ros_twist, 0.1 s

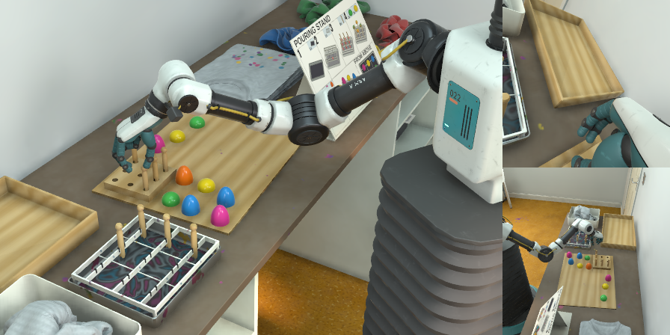R 570 -475 129, 0 0 -100, 97 -23 0, 24, tips 15 27 125, 24 67 125, 6 66 125, -10 40 66, -21 39 60. Base. Camera 921 855 1025, -36 -75 -56, -90 43 0

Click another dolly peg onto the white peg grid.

twist: {linear: {x: -0.046, y: -0.068, z: -0.116}, angular: {x: 0.00, y: 0.00, z: 0.00}}
gripper: {position: 0.024}
thumb: {thumb_x: 0.000, thumb_y: 0.000, thumb_z: 0.000}
index: {index_x: 0.000, index_y: 0.000, index_z: 0.000}
middle: {middle_x: 0.000, middle_y: 0.000, middle_z: 0.000}
ring: {ring_x: 0.000, ring_y: 0.000, ring_z: 0.000}
little: {little_x: 0.000, little_y: 0.000, little_z: 0.000}
cmd_vel: {linear: {x: 0.000, y: 0.000}, angular: {z: 0.00}}
